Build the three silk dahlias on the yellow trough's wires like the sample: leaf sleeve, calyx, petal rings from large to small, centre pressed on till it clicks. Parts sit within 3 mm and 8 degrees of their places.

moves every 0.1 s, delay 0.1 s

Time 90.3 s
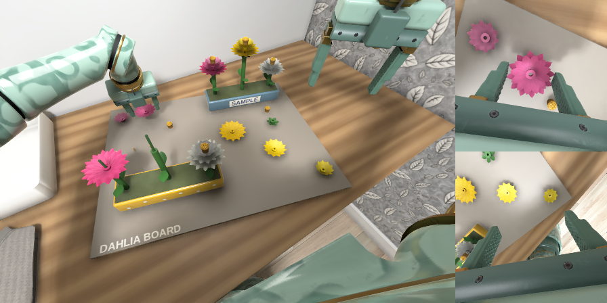C553 R547551322500600501597500476092e613518297 L433594355487595529591500542063e411537274 E476554

L505464455499498500500
L504465454499498499500
L504466453499497499500
L503467453499497500500
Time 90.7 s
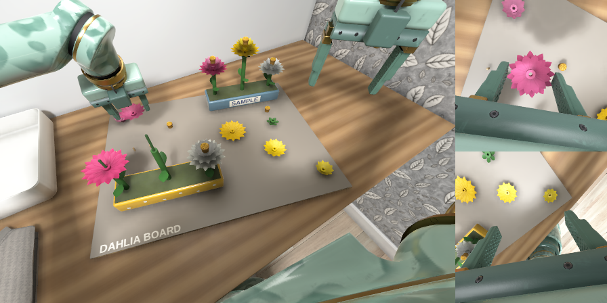C553 R547551322500600501597500476092e612518298 L435579336486595529589500545063e397525264 E476554

L504469452499498500500
L504471450499498500500e480484478
L504474449499498500500e481485477
L504480448499498500500e484486478
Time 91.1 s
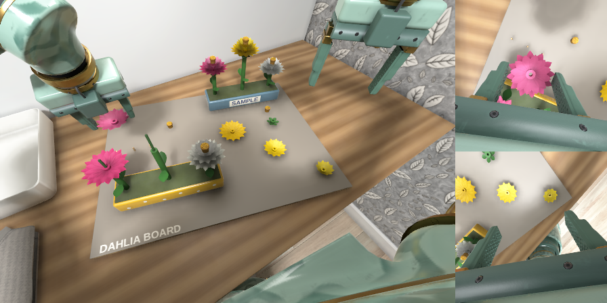C553 R547551322500600501597500476092e613518297 L437566312485595528588500548063e388517254 E476554

L505486448499498500500
L504496457
L503505470498499499500
L502505484
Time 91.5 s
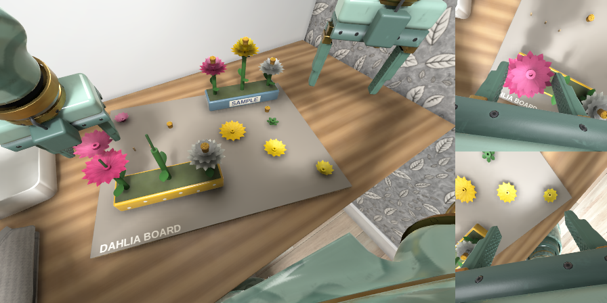C553 R547551322500600501597500476092e612518298 L438565297485595528587500549063e383515248 E476554

L501502494499499500500
hold
hold
L500501500
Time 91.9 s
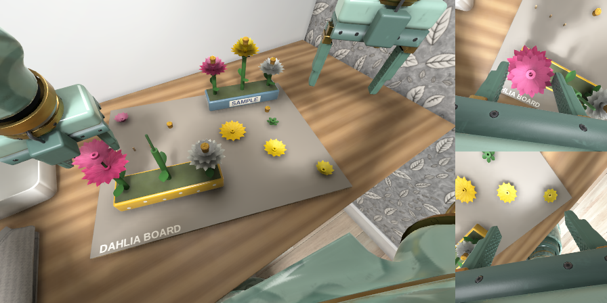C553 R547551322500600501597500476092e612518298 L438566295484595527587500550063e382515248 E476554

L500504499
L501506499
L500508499
L500513500
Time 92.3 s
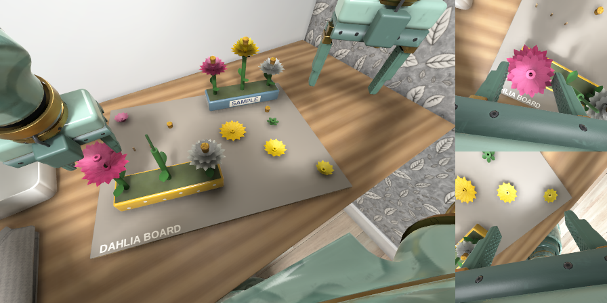C553 R547551322500600501597500476092e612518298 L438568295484595526587500550063e382516248 E476554

L500516500
L500513499
L500506499
hold
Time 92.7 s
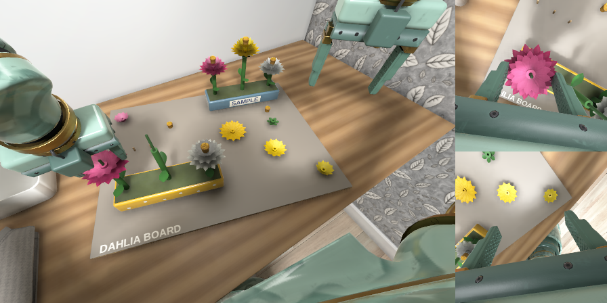C553 R547551322500600501597500476092e612518298 L438574295484595527587500550063e382519249 E476554

hold
L500500500500501500509
hold
hold
